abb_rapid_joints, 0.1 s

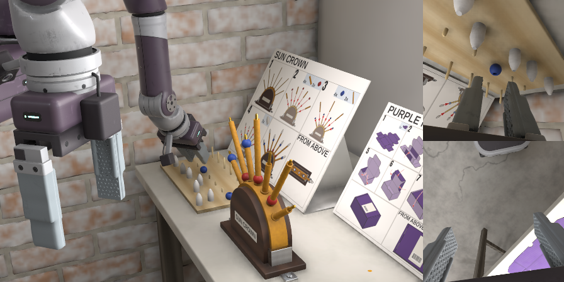R joints -17 20 19 126 0 16 17, 334 -103 1074, 0 0 -100, 0 100 0, 94. L joints 84 65 50 63 -1 -38 1, 110 647 823, 8 63 -77, -99 11 -1, 28. Torso joints 873. Base. Camera 653 -516 1317, -37 86 -34, 92 38 -5
T_ROB_R: MoveAbsJ [-16.9,19.6,18.6,126.1,0.3,15.7,16.6], vmax, fine, tool0;
T_ROB_R: g_MoveTo 94.0;
T_ROB_L: MoveAbsJ [84.2,64.7,50.0,63.3,-1.4,-37.6,0.7], vmax, fine, tool0;
T_ROB_L: g_MoveTo 27.8;
Set_torso [872.6];
Set_base [0.0,0.0,0.0];

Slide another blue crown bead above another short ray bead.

T_ROB_R: MoveAbsJ [-16.8,19.7,18.6,126.1,0.2,15.7,16.6], vmax, fine, tool0;
T_ROB_L: MoveAbsJ [84.0,66.1,49.3,62.0,-0.3,-37.2,0.1], vmax, fine, tool0;
Set_base [0.1,0.0,0.0];
